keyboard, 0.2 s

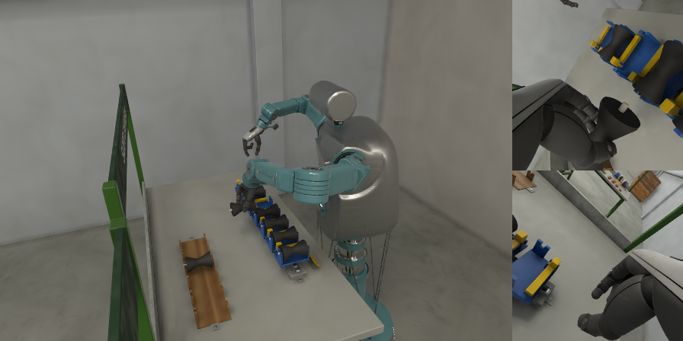R -54 657 1643, 0 100 0, -97 0 -24, 15, tips 15 26 124, 15 68 126, 6 43 74. L -84 686 1179, -25 97 -9, 31 -1 -95, 23, tips 15 -28 124, 21 -65 125, 4 -67 125. Base. Camera 849, -2 42 91, 100 5 0

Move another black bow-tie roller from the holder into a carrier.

L> d19 w51 x15
